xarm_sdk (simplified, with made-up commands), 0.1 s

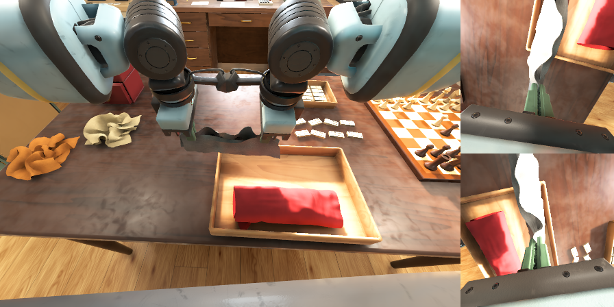R 491 -98 139, 18 0 -98, 98 -9 18, 2. L 509 73 137, 17 -2 -98, -98 10 -18, 2. Base. Head -3 52. Camera 224 -4 425, 61 -3 -79, -5 -100 0
right.set_servo_cartesian([491.3, -97.6, 138.9, 169.6, -0.7, 84.7])
right.set_gripper_position(17)
left.set_servo_cartesian([509.2, 72.7, 137.4, -169.9, 0.0, -95.5])
left.set_gripper_position(18)
base.move(0.0, 0.0, 0.0)
head.move(-3.0, 52.0)

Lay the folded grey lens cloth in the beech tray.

right.set_servo_cartesian([495.9, -146.4, 138.4, 168.7, -0.4, 84.8])
right.set_gripper_position(6)
left.set_servo_cartesian([513.5, 25.1, 137.4, -168.7, 0.0, -95.5])
left.set_gripper_position(8)
